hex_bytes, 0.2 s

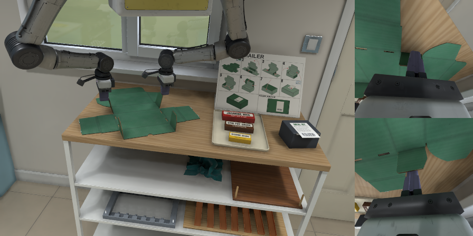R -26 584 1327, -1 100 6, -36 -6 93, 0. L -302 584 1222, -4 100 5, -36 -6 93, 0. Base. Camera 659, 3 48 88, 100 -6 0

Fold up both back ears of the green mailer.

96880D822886828802FFF6958058258857D880CFFF800800800
